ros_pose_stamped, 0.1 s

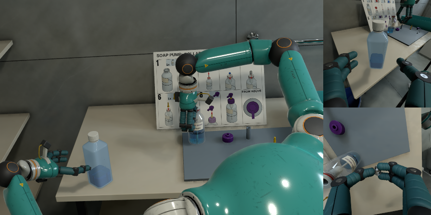R 532 -168 923, 0 0 -100, -60 80 0, 4, tips 0 -13 130, 12 8 130, -12 9 130. L 608 229 931, 22 -90 -37, -97 -23 -1, 90, tips 0 54 145, 12 -53 147, -12 -53 146. Base. Camera -578 674 1768, 73 -48 -48, -58 -81 -7
right_pose: {position: {x: 0.5323, y: -0.1680, z: 0.9226}, orientation: {x: 0.314, y: -0.949, z: -0.001, w: 0.002}}
right_gripper: {position: 0.0041}
right_thumb: {thumb_x: 0.0000, thumb_y: -0.0129, thumb_z: 0.1295}
right_index: {index_x: 0.0115, index_y: 0.0079, index_z: 0.1302}
right_middle: {middle_x: -0.0115, middle_y: 0.0088, middle_z: 0.1304}
left_pose: {position: {x: 0.6078, y: 0.2290, z: 0.9312}, orientation: {x: 0.649, y: -0.515, z: 0.443, w: 0.343}}
left_gripper: {position: 0.0902}
left_thumb: {thumb_x: 0.0000, thumb_y: 0.0543, thumb_z: 0.1453}
left_index: {index_x: 0.0115, index_y: -0.0528, index_z: 0.1466}
left_middle: {middle_x: -0.0115, middle_y: -0.0532, middle_z: 0.1464}
base: {forward: 0.0000, left: 0.0000, turn_left: 0.000}

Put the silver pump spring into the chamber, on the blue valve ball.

right_pose: {position: {x: 0.5562, y: -0.1963, z: 0.9549}, orientation: {x: 0.314, y: -0.949, z: 0.000, w: 0.003}}
right_gripper: {position: 0.0014}
right_thumb: {thumb_x: 0.0000, thumb_y: -0.0112, thumb_z: 0.1289}
right_index: {index_x: 0.0115, index_y: 0.0073, index_z: 0.1296}
right_middle: {middle_x: -0.0115, middle_y: 0.0073, middle_z: 0.1295}
left_pose: {position: {x: 0.6082, y: 0.2287, z: 0.9310}, orientation: {x: 0.649, y: -0.516, z: 0.442, w: 0.343}}
left_gripper: {position: 0.0910}
left_thumb: {thumb_x: 0.0000, thumb_y: 0.0550, thumb_z: 0.1455}
left_index: {index_x: 0.0115, index_y: -0.0533, index_z: 0.1467}
left_middle: {middle_x: -0.0115, middle_y: -0.0534, middle_z: 0.1464}
base: {forward: 0.0000, left: 0.0002, turn_left: 0.000}
